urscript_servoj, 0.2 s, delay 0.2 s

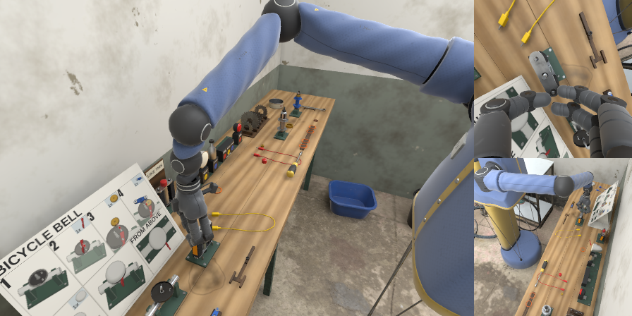R joints 103 1 -116 95 -63 11 31, 697 174 113, 0 0 -100, -89 46 0, 4, tips 0 -15 159, 15 16 161, -15 8 157. Torso joints 781. Base. Camera 333 610 736, 39 -75 -54, -88 -47 2
servoj([1.8052, 0.0185, -2.0213, 1.6566, -1.1069, 0.1905, 0.5375])
rq_move(248)
set_thumb([0.000, -0.015, 0.159])
set_index([0.015, 0.016, 0.161])
set_middle([-0.015, 0.008, 0.157])
set_torso([0.781])
set_base([0.000, 0.000, 0.0000])

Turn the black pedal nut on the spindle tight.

servoj([1.8554, -0.0051, -2.0897, 1.6746, -1.0257, 0.2287, 0.0092])
rq_move(255)
set_thumb([0.000, -0.010, 0.159])
set_index([0.015, 0.010, 0.160])
set_middle([-0.015, 0.008, 0.160])
set_torso([0.782])
set_base([0.000, 0.000, -0.0003])
